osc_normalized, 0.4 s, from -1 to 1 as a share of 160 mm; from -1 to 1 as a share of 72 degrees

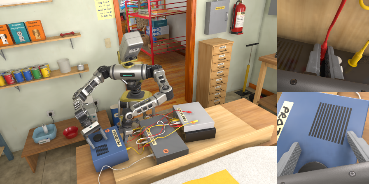R 619 -72 120, 34 59 -73, 86 -51 -1, 86. L 525 57 55, 12 -19 -97, 84 54 0, 10. Base. Camera 1393 416 897, -86 -23 -47, -20 97 -10

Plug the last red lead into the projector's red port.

[-0.006, -0.002, 0.000, 0.000, 0.000, 0.000, -0.59, 0.003, -0.003, 0.008, 0.041, 0.029, -0.001, 1.00, 0.000, 0.000, 0.000]
